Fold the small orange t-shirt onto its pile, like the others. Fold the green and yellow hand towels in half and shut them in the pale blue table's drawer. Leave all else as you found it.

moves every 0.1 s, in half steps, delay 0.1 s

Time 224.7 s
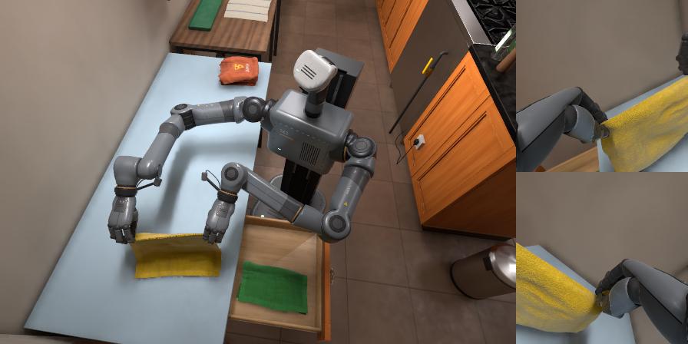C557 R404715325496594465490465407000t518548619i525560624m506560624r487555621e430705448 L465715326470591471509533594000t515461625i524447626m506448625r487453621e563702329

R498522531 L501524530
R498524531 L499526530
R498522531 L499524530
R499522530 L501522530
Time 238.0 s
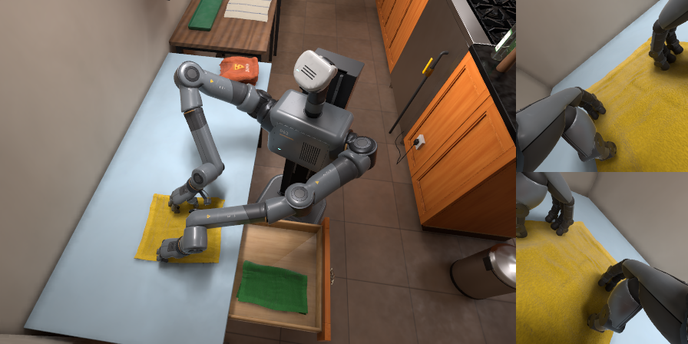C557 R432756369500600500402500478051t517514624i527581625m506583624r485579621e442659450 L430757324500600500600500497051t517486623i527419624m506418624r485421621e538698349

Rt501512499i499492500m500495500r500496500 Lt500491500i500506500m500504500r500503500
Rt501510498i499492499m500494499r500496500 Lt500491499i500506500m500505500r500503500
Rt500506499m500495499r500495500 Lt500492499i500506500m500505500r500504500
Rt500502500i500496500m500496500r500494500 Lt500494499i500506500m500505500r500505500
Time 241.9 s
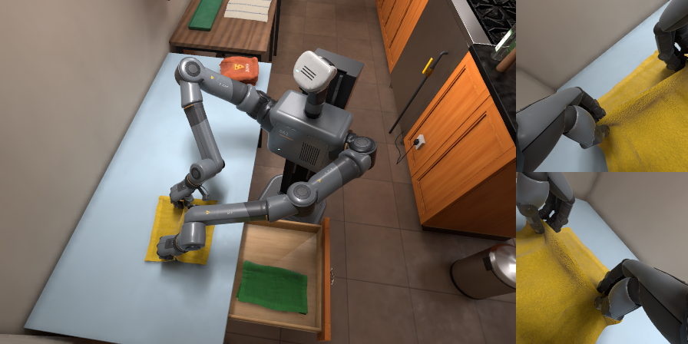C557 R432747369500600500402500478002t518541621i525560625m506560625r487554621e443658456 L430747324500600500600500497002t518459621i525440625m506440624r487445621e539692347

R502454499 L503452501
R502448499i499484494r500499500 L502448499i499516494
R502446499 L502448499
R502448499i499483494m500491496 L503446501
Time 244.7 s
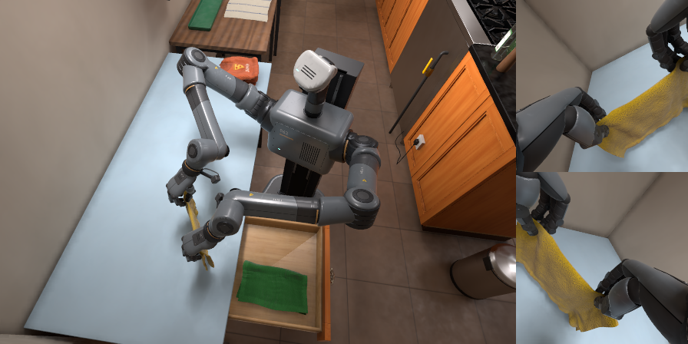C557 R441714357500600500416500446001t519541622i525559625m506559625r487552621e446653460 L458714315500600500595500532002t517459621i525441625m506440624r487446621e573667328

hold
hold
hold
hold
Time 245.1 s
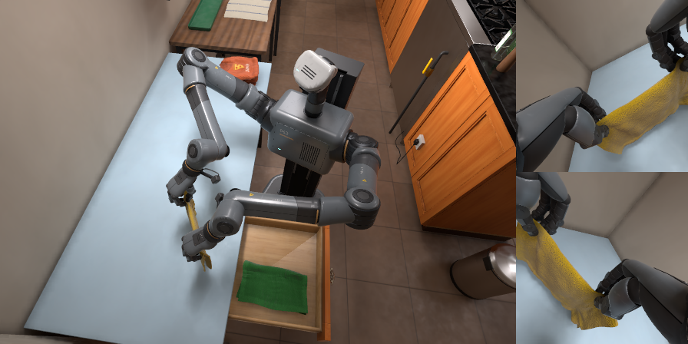C557 R442714356500600500416500446001t519541622i525559625m506559625r487552621e446653460 L458714315500600500595500532002t517459621i525441625m506440624r487446621e573667328

hold
hold
hold
hold
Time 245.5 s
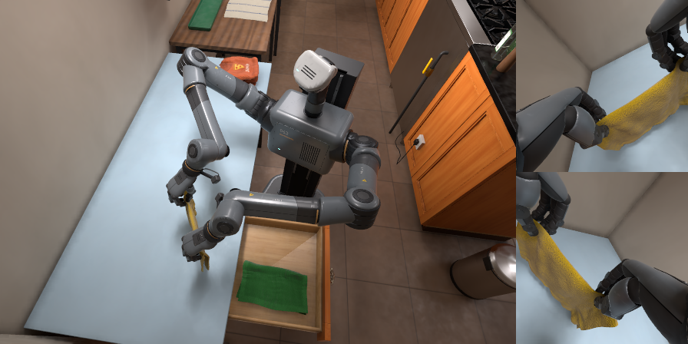C557 R442714356500600500416500446001t519541622i525559625m506559625r487552621e446653460 L458714315500600500595500532002t517459621i525441625m506440624r487446621e573667328

hold
hold
hold
hold
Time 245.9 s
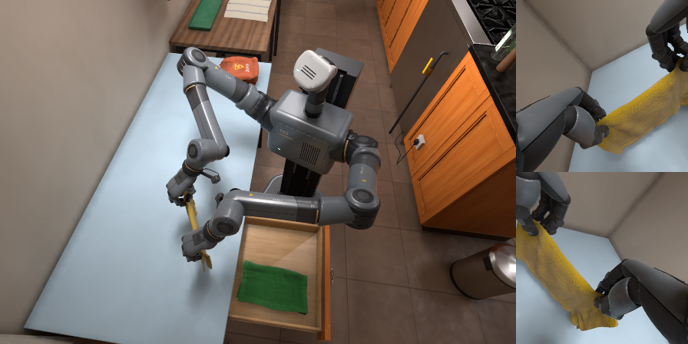C557 R442714356500600500416500446001t519541622i525559625m506559625r487552621e446653460 L458714315500600500595500532002t517459621i525441625m506440624r487446621e573667328

hold
B499500500
B492500500
B479500500
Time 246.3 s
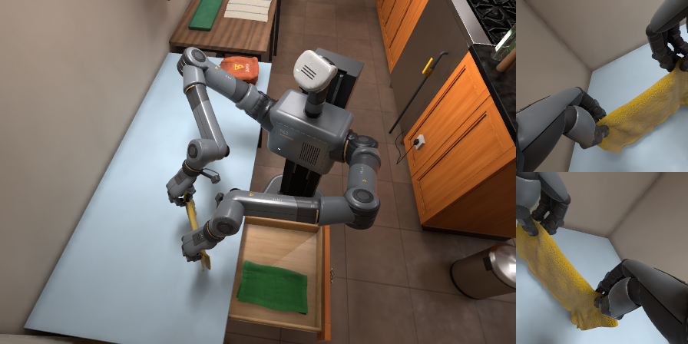C557 R442714357500600500416500446001t519541622i525559625m506559625r487552621e446653461 L458714315500600500595500532002t517459621i525441625m506440624r487446621e573667329

B465500500
B453500500
B445500501
B442500501
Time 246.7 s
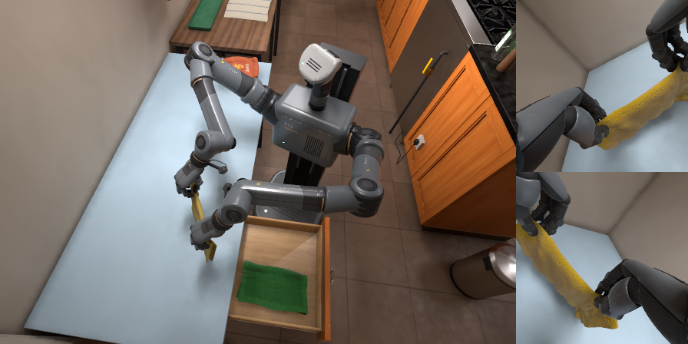C557 R450714371500600500416500446001t519541622i525559625m506559625r487552621e456653477 L467714330500600500595500532002t517459621i525441625m506440624r487446621e583667346

B444500501
B451500500
L499502498 B461500500
B474500500
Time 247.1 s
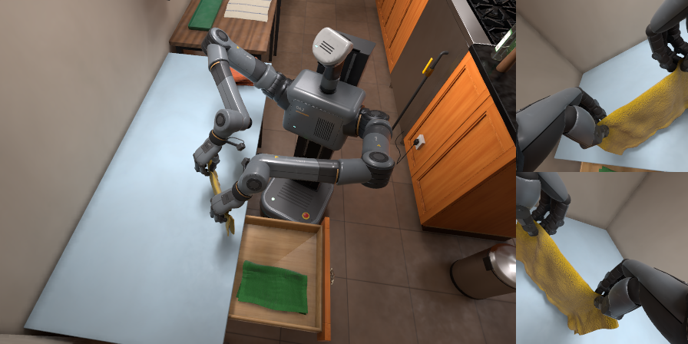C557 R462713392500600500416500446001t519541622i525559625m506559625r487552621e467653496 L479713351500600499595500532002t517459621i525441625m506440624r487446621e593667364

B489500500
hold
hold
hold
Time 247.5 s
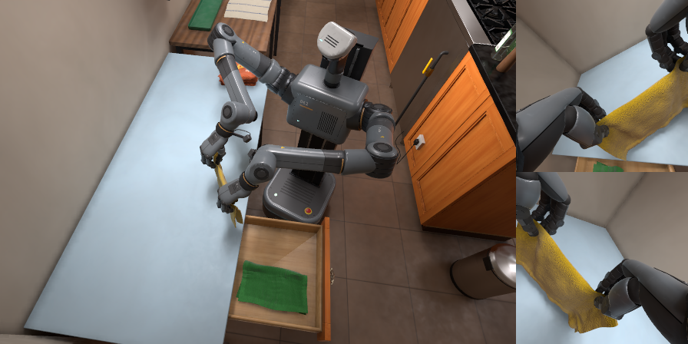C557 R464714395500600500416500446001t519541622i525559625m506559625r487552621e468653498 L481714354500600500595500532002t517459621i525441625m506440624r487446621e595667367

hold
hold
hold
hold
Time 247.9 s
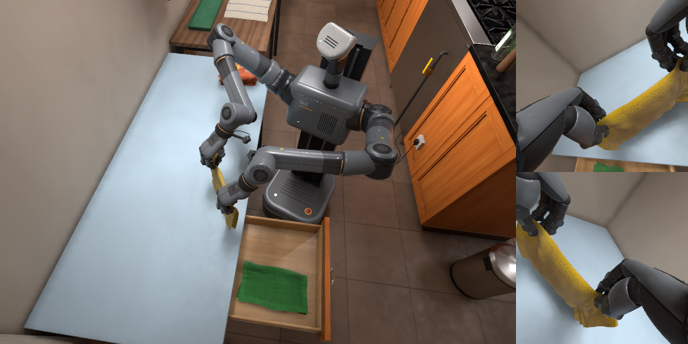C557 R464713395500600500416500446001t519541622i525559625m506559625r487552621e468653499 L481713354500600500595500532002t517459621i525441625m506440624r487446621e595667367

hold
hold
hold
hold
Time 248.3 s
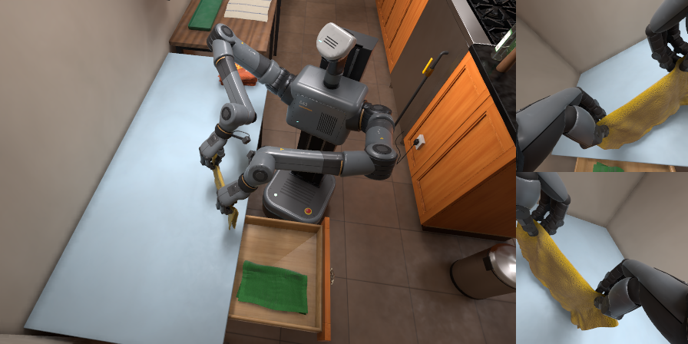C557 R464713395500600500416500446001t519541622i525559625m506559625r487552621e468653499 L481714354500600500595500532002t517459621i525441625m506440624r487446621e595667367

hold
hold
hold
hold
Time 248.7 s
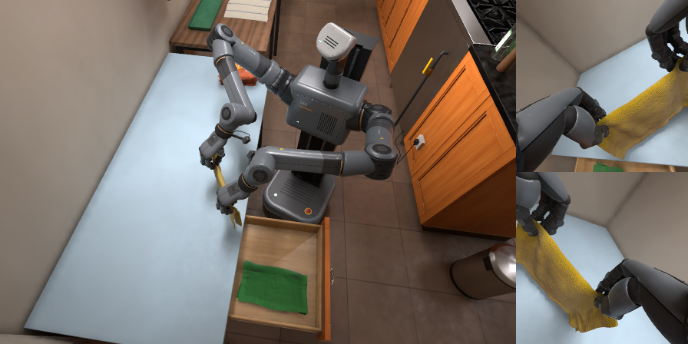C557 R464714395500600500416500446001t519541622i525559625m506559625r487552621e468653499 L481714354500600500595500532002t517459621i525441625m506440624r487446621e595667367

hold
hold
hold
hold
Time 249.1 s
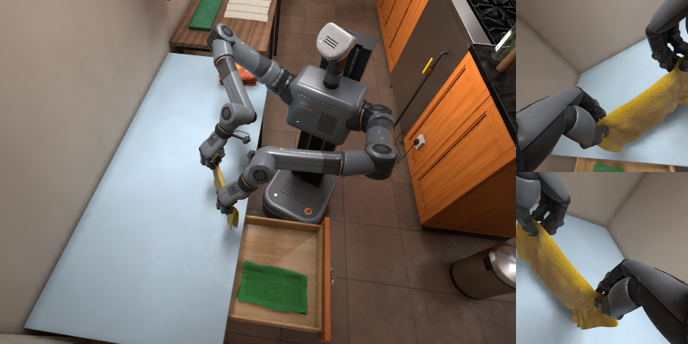C557 R464714395500600500416500446001t519541622i525559625m506559625r487552621e468653499 L481714354500600500595500532002t517459621i525441625m506440624r487446621e595667367

hold
hold
hold
hold
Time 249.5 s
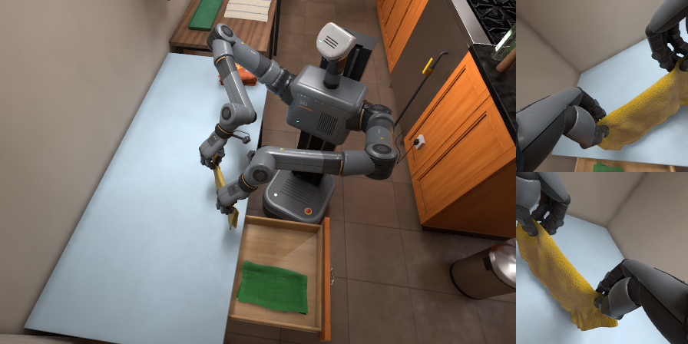C557 R464714395500600500416500446001t519541622i525559625m506559625r487552621e468653499 L481714354500600500595500532002t517459621i525441625m506440624r487446621e595667367

hold
hold
hold
hold
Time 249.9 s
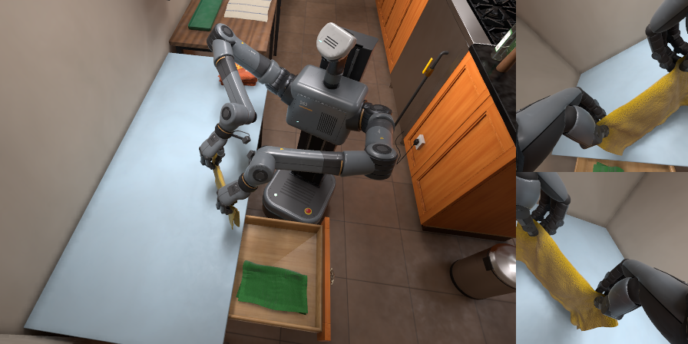C557 R464714395500600500416500446001t519541622i525559625m506559625r487552621e468653499 L481714354500600500595500532002t517459621i525441625m506440624r487446621e595667367

hold
hold
hold
hold
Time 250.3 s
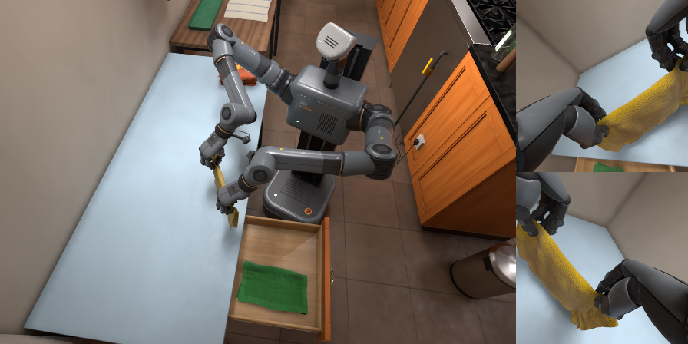C557 R464714395500600500416500446001t519541622i525559625m506559625r487552621e468653499 L481714354500600500595500532002t517459621i525441625m506440624r487446621e595667367

hold
hold
hold
hold
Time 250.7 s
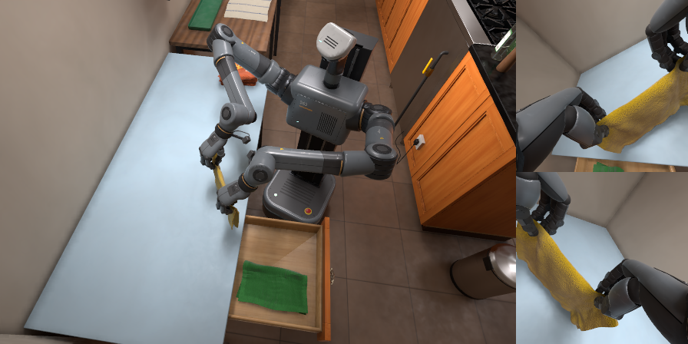C557 R464714395500600500416500446001t519541622i525559625m506559625r487552621e468653499 L481714354500600500595500532002t517459621i525441625m506440624r487446621e595667367

hold
R488500507500488500500e495524519 L500500522500490500500
R477500512500478500500e488538535 L501500540500478500500
R470500516500474500500 L501500549500474500500
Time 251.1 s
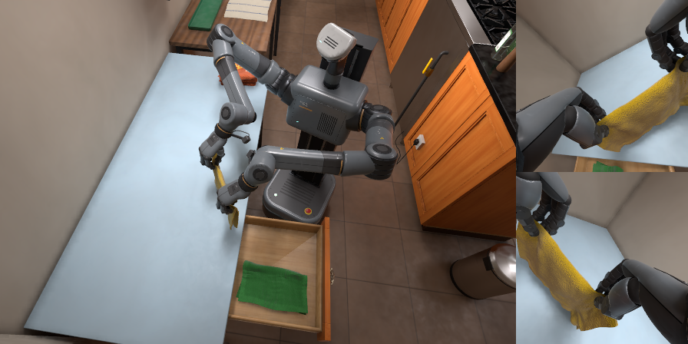C557 R462714396500600501419500441001t519541622i525559625m506559625r487552621e467657502 L481714357500600500593500537002t517459621i525441625m506440624r487446621e595666368

R470500516499474498500 L499498550500474500500
R471502514500474500500 L501500549500474500500
R470502512500474500500 L502502547500474500500
R471500514498474501500 L502500547500474500500
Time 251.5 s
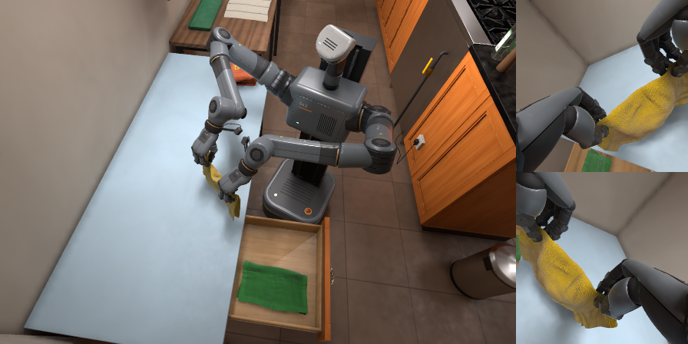C557 R455714399500600500433500426001t519541622i525559625m506558625r487552621e465663510 L481714368500600500583500555002t516459621i525441625m506440624r487446621e593662370

R472500516498476501500 L500500548499474498500
R471500514500476500500 L500500548499474498500e477478522
R471500514499474498500 L500502548500474500500e477478522
R473500513499474498500 L502502547500476500500e475482523
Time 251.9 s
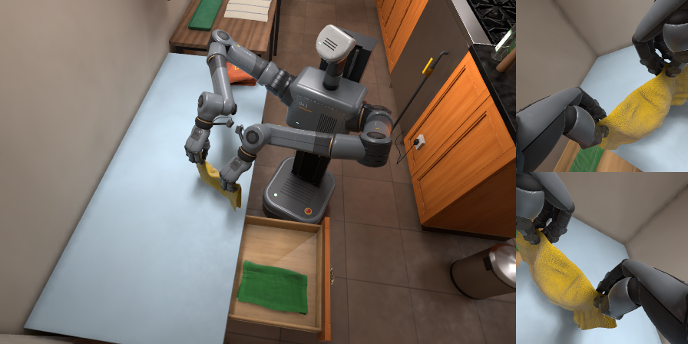C557 R448714403500600500450500413001t519541622i525559625m506558625r487552621e464669515 L481714379500600499569501572002t516459621i525441625m506440625r487446621e588658375

R471500514500474500500 L500500548500476500500
R471502514500474500500 L501500549502474499500
R471500514500474500500 L501500549502474499500
R471500514500474500500 L500500548500474500500
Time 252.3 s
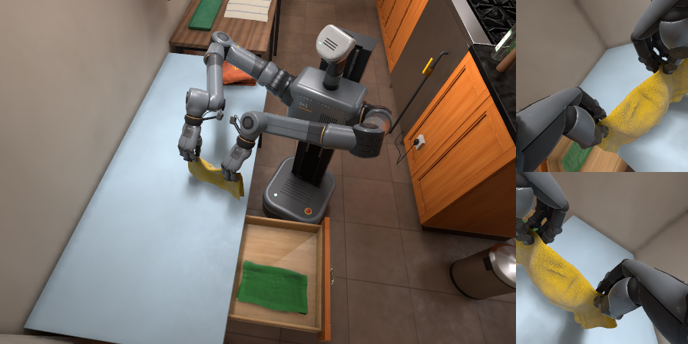C557 R443714405500600500466500406001t520541622i525559625m506558625r487552621e463672518 L481714389500600500556500583002t516459621i525441625m506440625r487446621e581655380

R475500512500476500500 L500500543500476500500
R484500509500486500500 L501500528500486500500
hold
hold
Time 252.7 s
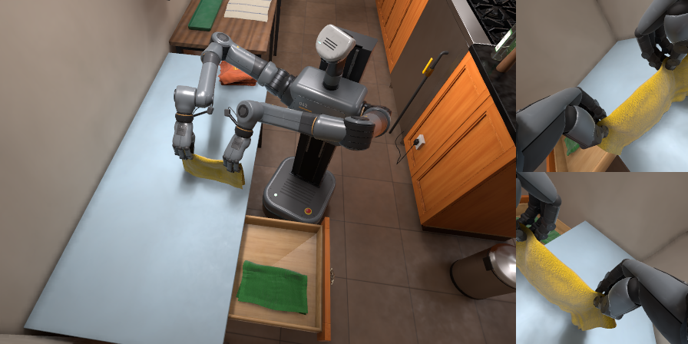C557 R438715408500600500479500402001t520541622i525559625m506558625r487552621e463673519 L481714396500600500544501590002t516459621i525441625m506440625r487446621e577654384

hold
L502500499
hold
R500500500
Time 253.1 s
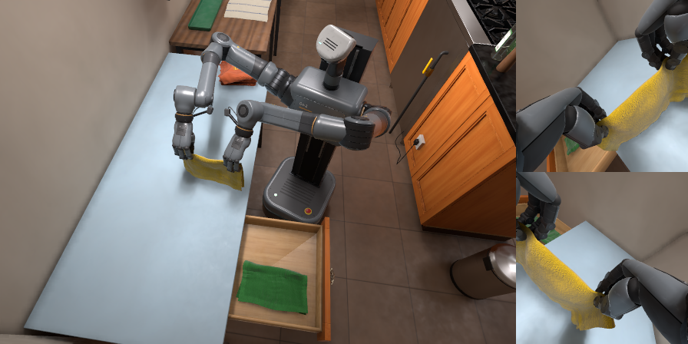C557 R438715408500600500479500402001t520541622i525559625m506558625r487552621e463672519 L481714396500600500544500590002t516459621i525441625m506440625r487446621e578654384

R498500501
hold
R500500500500498500500
hold
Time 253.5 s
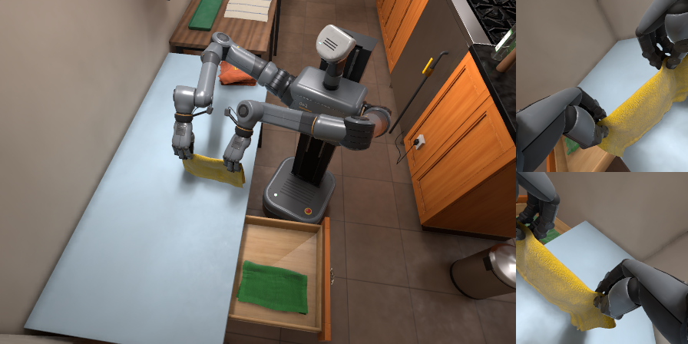C557 R438715408500600500479500402001t520541622i525559625m506558625r487552621e463672519 L481715396500600500544500590002t516459621i525441625m506440625r487446621e578654384

hold
hold
hold
hold
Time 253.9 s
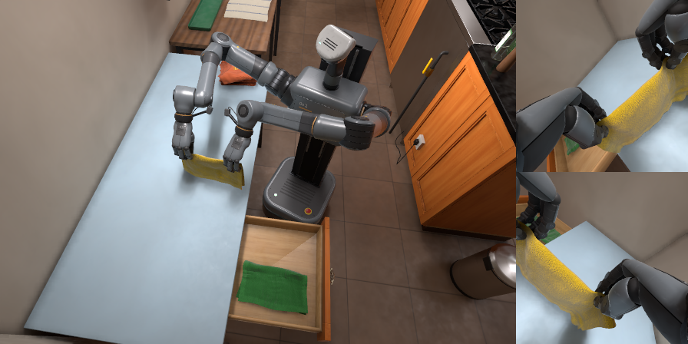C557 R438715408500600500479500402001t520541622i525559625m506558625r487552621e463672519 L481715396500600500544500590002t516459621i525441625m506440625r487446621e578654384

hold
hold
hold
hold
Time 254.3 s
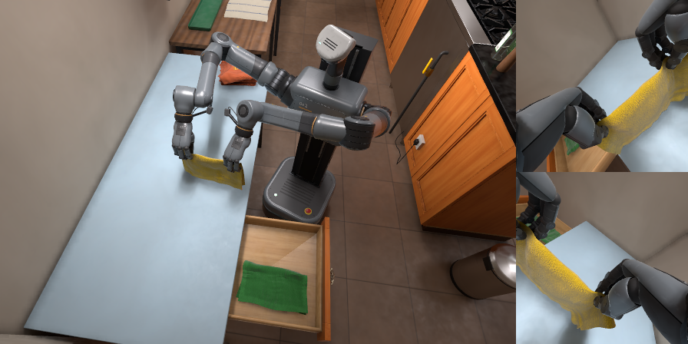C557 R438715408500600500479500402001t520541622i525559625m506558625r487552621e463672519 L481715396500600500544500590002t516459621i525441625m506440625r487446621e578654384

hold
hold
hold
hold
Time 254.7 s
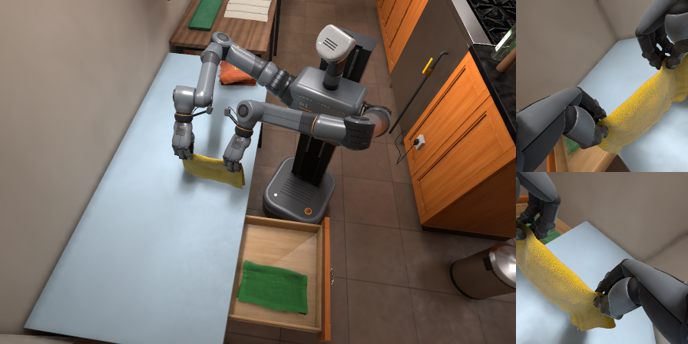C557 R438715408500600500479500402001t520541622i525559625m506558625r487552621e463672519 L481715396500600500544500590002t516459621i525441625m506440625r487446621e578654384

hold
hold
hold
hold
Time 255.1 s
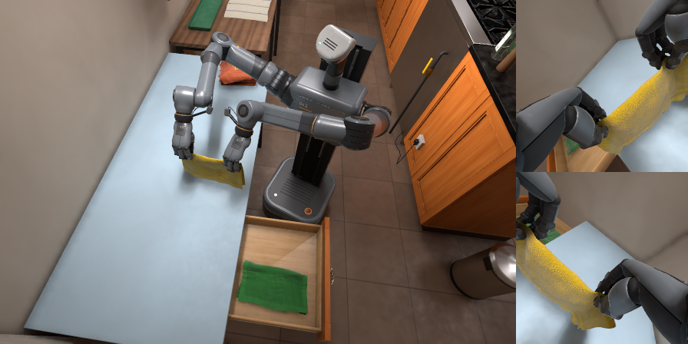C557 R438715408500600500479500402001t520541622i525559625m506558625r487552621e463672519 L481715396500600500544500590002t516459621i525441625m506440625r487446621e578654384

hold
hold
hold
hold
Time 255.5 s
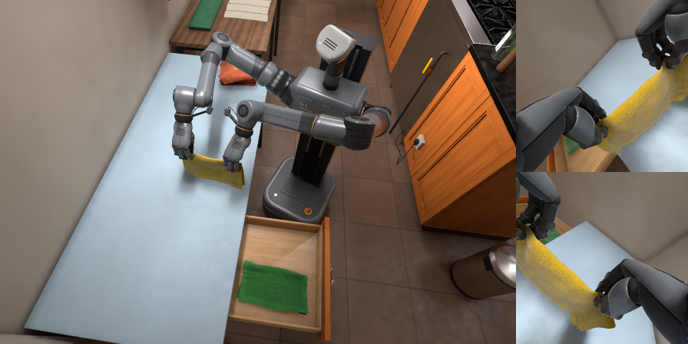C557 R438715408500600500479500402001t520541622i525559625m506558625r487552621e463672519 L481715396500600500544500590002t516459621i525441625m506440625r487446621e578654384

hold
hold
hold
hold
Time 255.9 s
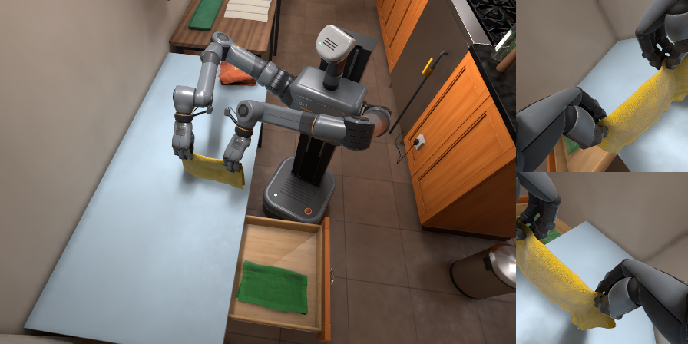C557 R438715408500600500479500402001t520541622i525559625m506558625r487552621e463672519 L481715396500600500544500590002t516459621i525441625m506440625r487446621e578654384

hold
hold
hold
hold
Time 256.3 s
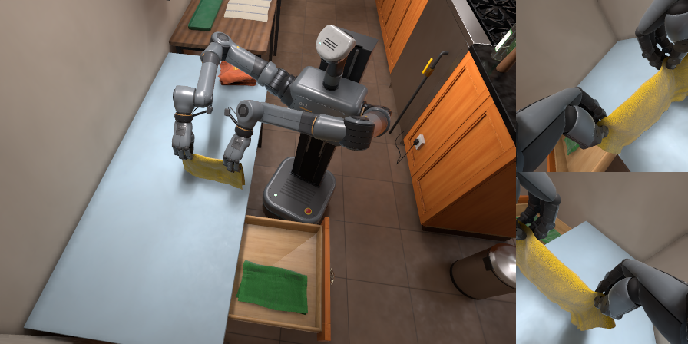C557 R438715408500600500479500402001t520541622i525559625m506558625r487552621e463672519 L481715396500600500544500590002t516459621i525441625m506440625r487446621e578654384

hold
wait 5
Re496508502
R501500502
R500498500e494514502
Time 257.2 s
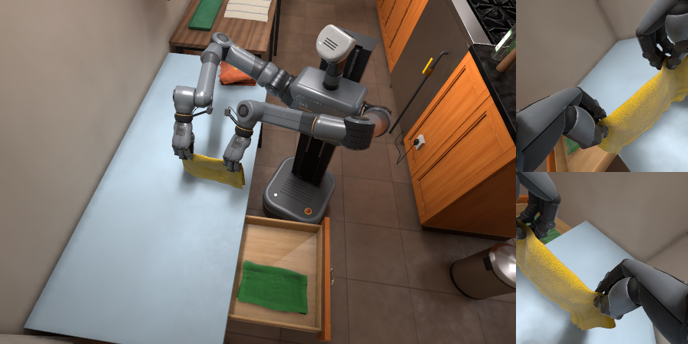C557 R438714408500600499480499402001t520541622i525559625m506558625r487552621e463674519 L481714396500600500544500590002t516459621i525441625m506440625r487446621e578654384

R499502503e494516500
Re494518500
Re491524499
Re489532500
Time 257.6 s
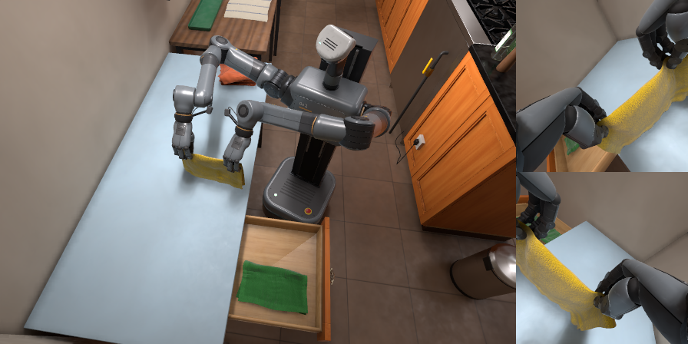C557 R438715408500600500480500402001t520541622i525559625m506558625r487552621e461678519 L481714396500600500544500590002t516459621i525441625m506440625r487446621e578654384

R511498489e495504493 L510500492500498500500
R521500476e503468486 L522500480
R525498472e492496480 L530498473
R527496472e478542477 L532498472500498500500
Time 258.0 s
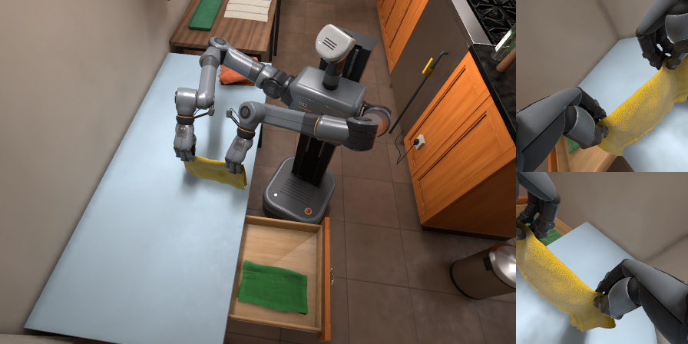C557 R442715403500600500480500402001t520541622i525559625m506558625r487552621e460678516 L486714392499600500543500590002t516459621i525441625m506440625r487446621e581654381

R527500470500498500500e475550471 L526500474
R525502471 L524500475
R529500471500498500500 L528500473
R531498470 L533500474502498499500
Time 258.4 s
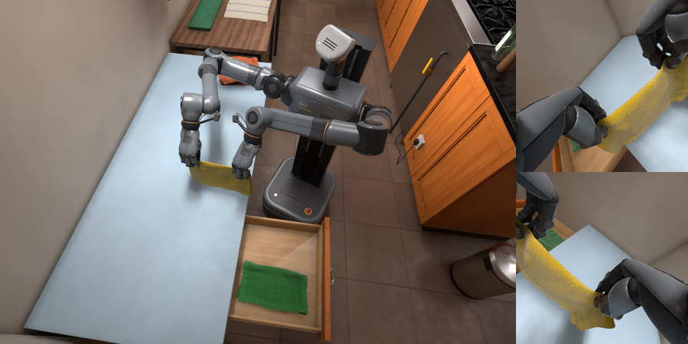C557 R447715397500600500481500402001t520541622i525559625m506558625r487552621e455687509 L491714387500600500543501590002t516459621i525441625m506440625r487446621e588653377

R529498471498498501500 L531500475e530494488
R527500472 L528500473499498498500
R525500472500498500500 L526500474
R527498470 L528500473500498500500
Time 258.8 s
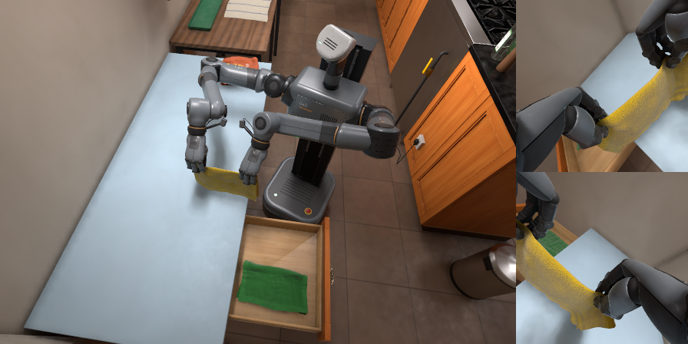C557 R453715391500600500482500402001t520541622i525559625m506558625r487552621e453692502 L497715381500600500542500591002t516459621i525441625m506440625r487446621e595653374

R528500469 L530500473
R529500471500498500500 L530498473500498500500
R534500467 L536500470
R543502461 L544502465e549500489
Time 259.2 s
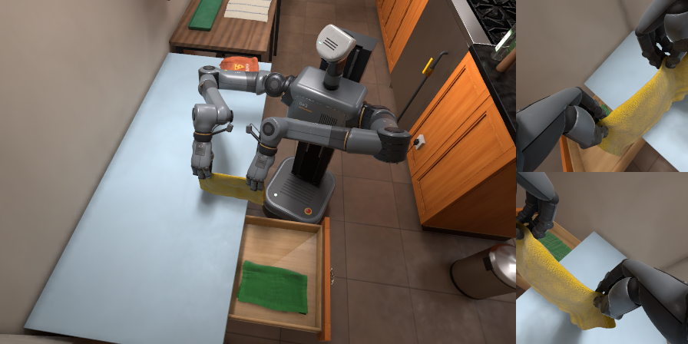C557 R460715384500600500483500401001t520541622i525559625m506558625r487552621e451696493 L504714375500600500541500591002t516459621i525441625m506440625r487446621e602653371

R547502457500498500500 L549502461500498500500e555498491
R549502456 L551502460e555502491
R550502458498498501500 L550502463500498500500e555506491
R550502458498498501500 L550502463e552508494
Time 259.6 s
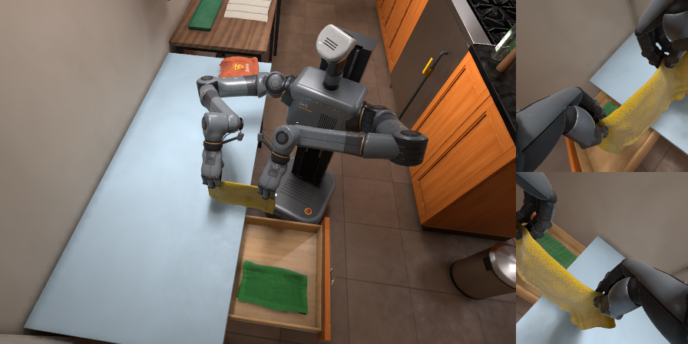C557 R471715374500600500484500401001t520541622i525559625m506558625r487552621e451700481 L515715366500600500540500592002t516459621i525441625m506440625r487446621e615654369

R547502457 L549502461e555508497
R547502457500498500500 L549502461500498500500e553508498
R549502456 L549502461e552508500
R547502457 L549502461
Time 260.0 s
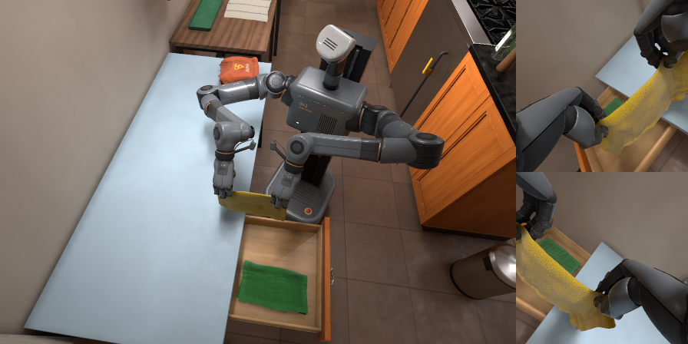C557 R481716365500600500485500401001t520541622i525559625m506558625r487552621e453702468 L525716357499600500539500592002t516459621i525441625m506440625r487446621e627656369

R547502457498498501500 L550502463499498498500
R547502457 L550502463
R548502459500498500500 L549502461500498500500
R548502459 L549502461
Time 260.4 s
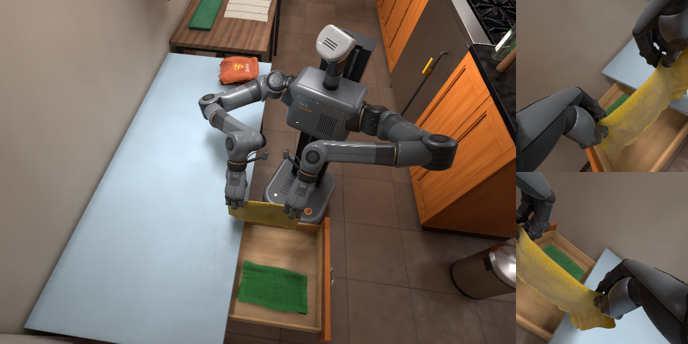C557 R492716355500600500486500401001t520541622i525559625m506558625r487552621e458702456 L536716349500600499538501593002t516459621i525441625m506440625r487446621e638659370

R549502456 L549502461500498500500
R549502456500498500500 L549502461e545506516
R547502457 L549502461500498500500
R546502460497498499500 L550502463
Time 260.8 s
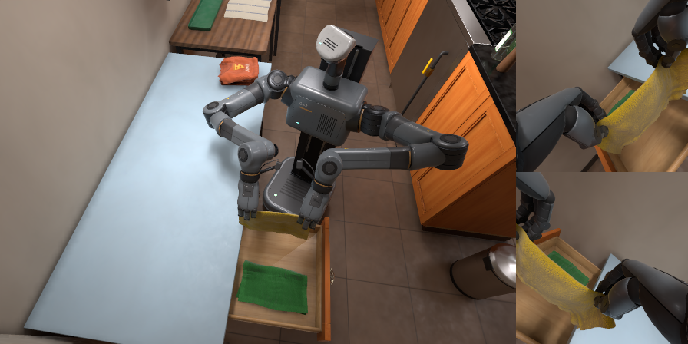C557 R503717346500600501487501401001t520541622i525559625m506558625r487552621e464702444 L547717340500600500537501593002t516459621i525441625m506440625r487446621e648661373

R531516476 L534516478
R513532495 L513532495
R500542504e494514511 L500540504
R497544508 L497542508
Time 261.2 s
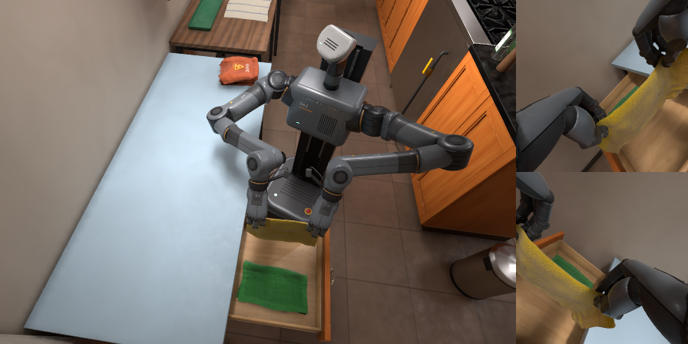C557 R507723343500600500488500401001t520541622i525559625m506558625r487552621e466704442 L551723337500600500536500593002t516459621i525441625m506440625r487446621e652664374

R499542507 L501544508
R502542506 L502544506500498500500
R502542506 L500542506
R500542506 L500540506
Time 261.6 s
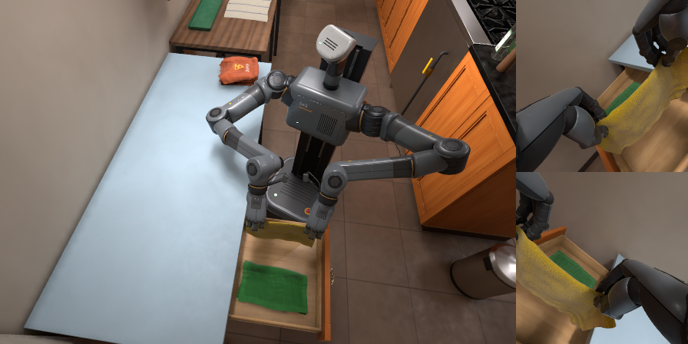C557 R507732344500600500488500401001t520541622i525559625m506558625r487552621e465709445 L551732338500600499536501593002t516459621i525441625m506440625r487446621e651667372

R498526505 L500528506e497502497
R499508503
R501500502
hold
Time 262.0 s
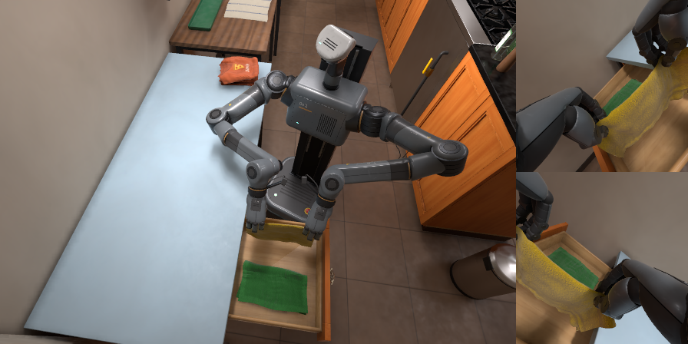C557 R507736345500600499488500401001t520541622i525559625m506558625r487552621e465711446 L551736339500600500536500593002t516459621i525441625m506440625r487446621e650667371

hold
hold
hold
hold
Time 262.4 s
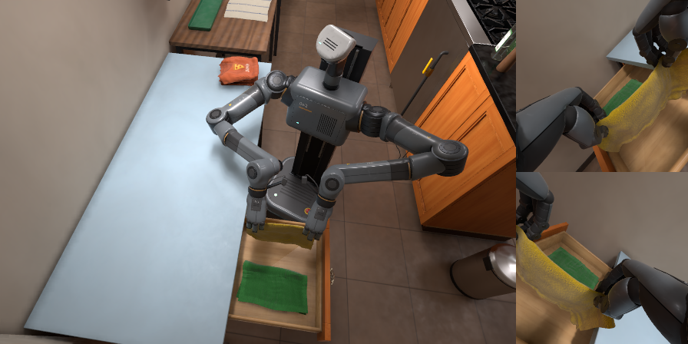C557 R507736345500600500488500401001t520541622i525559625m506558625r487552621e465711446 L551736339500600500536500593002t516459621i525441625m506440625r487446621e650667371

hold
hold
hold
L500500500
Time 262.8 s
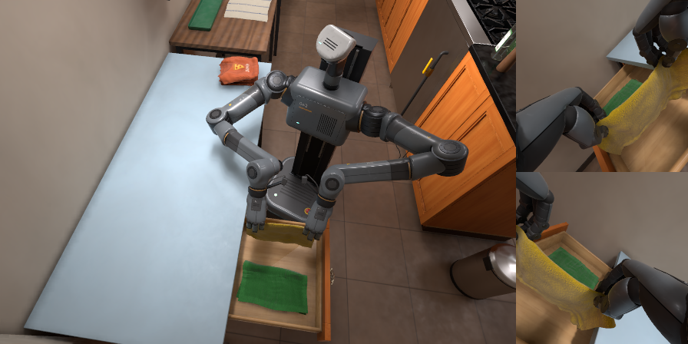C557 R507736345500600500488500401001t520541622i525559625m506558625r487552621e465711446 L551736339500600500536501593002t516459621i525441625m506440625r487446621e650667371

hold
hold
hold
hold
